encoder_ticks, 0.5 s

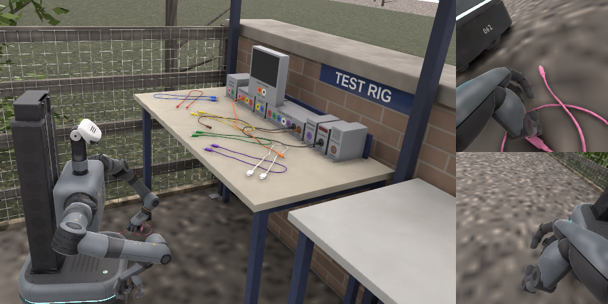R joints 68 110 -88 120 -85 103 44, 280 -439 391, 4 -47 -88, -97 18 -14, 18, tips 17 22 108, 26 70 109, 6 44 75, -13 40 67. L joints 20 64 -80 41 -62 71 17, 224 541 21, -15 20 -97, 68 73 5, 12, tips 17 -26 108, 26 -66 109, 6 -44 75, -13 -40 67. Torso joints 77. Base. Camera 409 -1685 1568, 15 90 -41, 99 -13 7
2820,3300,1047,3408,1085,3216,2546,18,17,22,108,26,70,109,6,44,75,-13,40,67,2273,2780,1136,2518,1347,2859,2244,12,17,-26,108,26,-66,109,6,-44,75,-13,-40,67,77,0,0,2048

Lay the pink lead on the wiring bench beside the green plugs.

2820,3300,1047,3408,1085,3216,2546,18,17,22,108,26,70,109,6,44,75,-13,40,67,2274,2743,1134,2465,1351,2864,2220,12,17,-27,108,26,-66,109,6,-44,75,-13,-40,67,77,0,0,2048
